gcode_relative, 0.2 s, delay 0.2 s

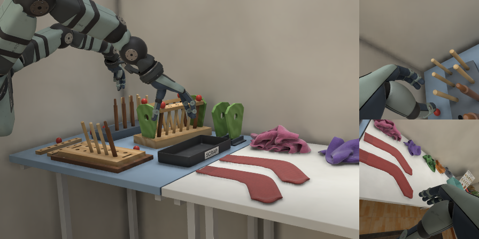R 542 -237 254, 0 0 -100, 100 1 0, 81, tips 13 -10 103, 18 89 104, 3 90 105, -11 90 102. L 540 687 203, 0 1 -100, -39 -92 -1, 38, tips 12 -14 104, 20 -64 106, 5 -64 105, -8 -33 55. Base. Camera 227 -1532 531, 24 95 -21, 97 -26 -4

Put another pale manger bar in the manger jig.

T2 G91 G1 X0.8 Y2.0 Z-9.1 A0.0 B-0.1 C-0.3 S37.9
